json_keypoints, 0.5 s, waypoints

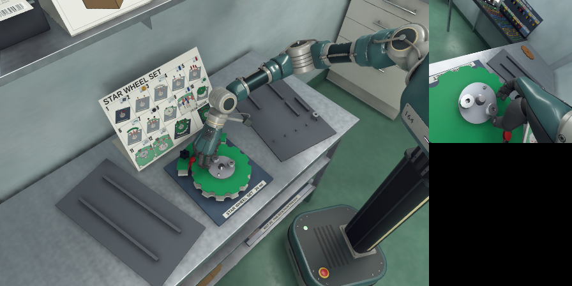R 591 -211 867, 1 -1 -100, 67 74 0, 41, tips 13 16 125, 24 72 125, 7 73 125, -10 40 66, -21 39 60. Base. Camera 719 401 1812, -14 -58 -80, -98 22 1
{"arm": {"points": [590.0, -210.5, 986.5, 570.5, -234.0, 866.5, 611.5, -188.8, 866.5], "thumb": [13.2, 16.2, 124.7], "index": [24.0, 72.0, 125.2], "middle": [6.6, 72.5, 125.2], "ring": [-9.7, 39.9, 65.8], "little": [-21.1, 39.4, 59.6]}, "base": [0.0, 0.0, 0.000]}

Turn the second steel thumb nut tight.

{"arm": {"points": [582.4, -205.5, 986.6, 566.9, -223.8, 866.8, 597.9, -189.6, 866.5], "thumb": [17.6, 20.8, 124.3], "middle": [6.6, 72.6, 125.1], "ring": [-9.7, 39.9, 65.7], "little": [-20.9, 39.4, 59.7]}, "base": [-0.1, 0.2, 0.002]}
